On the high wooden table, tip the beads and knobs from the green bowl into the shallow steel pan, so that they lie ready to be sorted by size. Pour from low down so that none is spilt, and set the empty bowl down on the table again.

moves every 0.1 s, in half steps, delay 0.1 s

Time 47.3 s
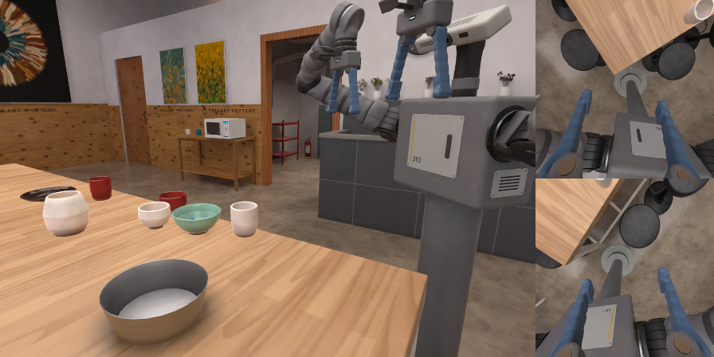C513 R552506487499600500473500596124e534477560 L571497413500600500473500596124e599468343

hold
L486502503503500501500
L465506508505498502500e496498506
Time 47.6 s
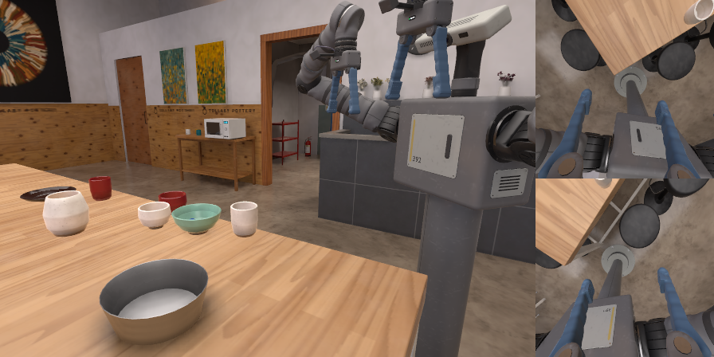C513 R552506487500600500473500596124e534477560 L571497413500600500473500596124e599468343

L433514515508494504500e482504509
L402522524513492506489
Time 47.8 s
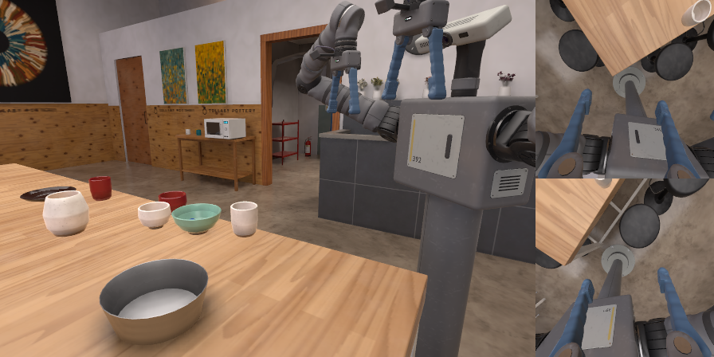C513 R552506487499600500473500596124e534477560 L568498414499600502473498596124e598468343

L380532528515490507500
L370540529516490509487
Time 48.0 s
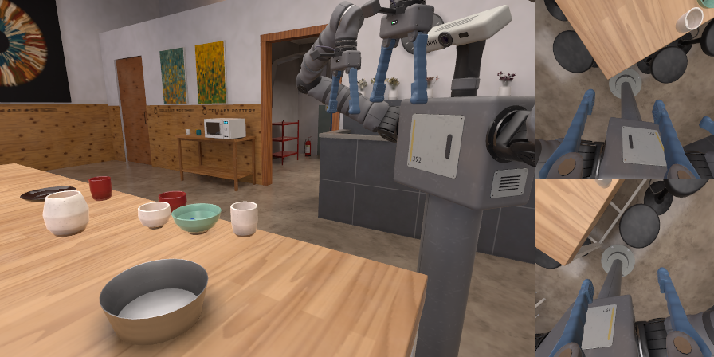C513 R552506487499600500473500596124e534477560 L560499416498600505470495595113e596469344

L368546530516490509500
L368550530517490511483
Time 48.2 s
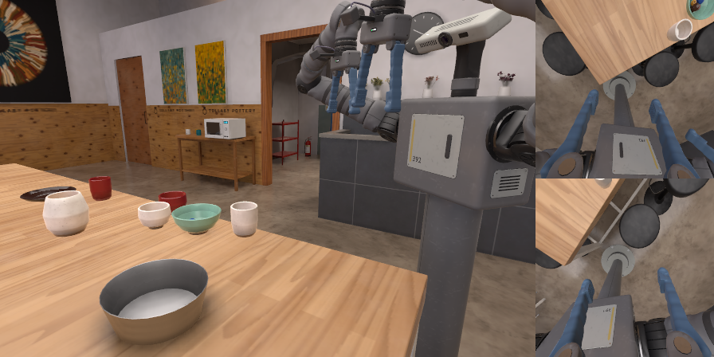C513 R552506487499600500473500596124e534477560 L547503419496599510467489594100e588473347

L368554528519490510500
L370558527519490510482
